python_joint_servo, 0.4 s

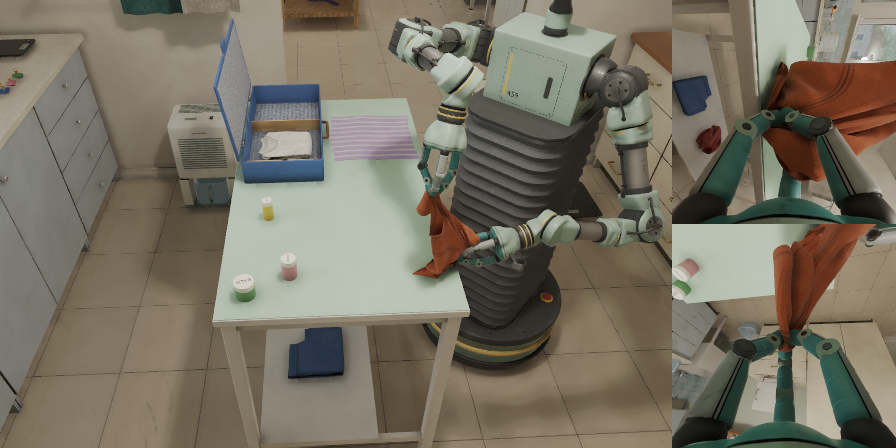R joints 109 5 -95 68 -117 94 122, 638 39 1123, 38 10 -92, -9 99 7, 1, tips 0 -5 147, 8 7 148, -7 6 149. L joints 13 33 -32 113 -154 33 23, 540 91 872, 74 -61 -27, 51 25 82, 2, tips 0 2 147, 0 -7 147, -14 10 149. Torso joints 376. Base. Camera 1491 515 1855, -56 -50 -66, -67 75 -1
right.servo_j([1.905, 0.081, -1.664, 1.187, -2.041, 1.641, 2.122])
right.gripper.move(0.001)
right.move_thumb(0.000, -0.005, 0.147)
right.move_index(0.008, 0.007, 0.148)
right.move_middle(-0.007, 0.006, 0.149)
left.servo_j([0.220, 0.570, -0.561, 1.973, -2.684, 0.579, 0.404])
left.gripper.move(0.002)
left.move_thumb(0.000, 0.002, 0.147)
left.move_index(0.000, -0.007, 0.147)
left.move_middle(-0.014, 0.010, 0.149)
torso.move(0.376)
base.move(0.000, 0.000, 0.000)

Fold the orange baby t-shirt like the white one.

right.servo_j([1.888, 0.033, -1.656, 1.136, -2.076, 1.587, 2.155])
right.gripper.move(0.049)
right.move_thumb(0.000, 0.027, 0.123)
right.move_index(-0.030, -0.016, 0.110)
right.move_middle(0.031, -0.018, 0.109)
left.servo_j([0.096, 0.433, -0.463, 2.078, -2.866, 0.720, 0.359])
left.gripper.move(0.056)
left.move_thumb(0.000, -0.029, 0.123)
left.move_index(-0.032, 0.019, 0.109)
left.move_middle(0.036, 0.021, 0.106)
